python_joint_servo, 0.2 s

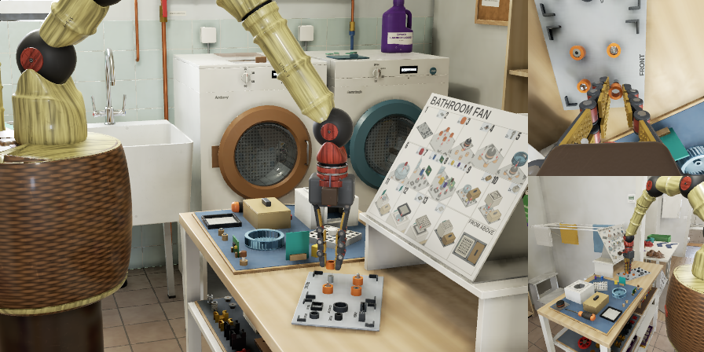R joints 54 40 34 71 1 34 86, 417 -522 63, 1 0 -100, -64 77 -1, 19. Torso joints 396. Base. Camera -640 -1631 616, 60 76 -24, 78 -62 0
arm.servo_j([0.936, 0.707, 0.585, 1.239, 0.009, 0.599, 1.500])
arm.gripper.move(0.019)
torso.move(0.396)
base.move(0.000, 0.000, 0.000)

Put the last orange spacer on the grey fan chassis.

arm.servo_j([0.936, 0.710, 0.586, 1.238, 0.009, 0.596, 1.501])
arm.gripper.move(0.010)
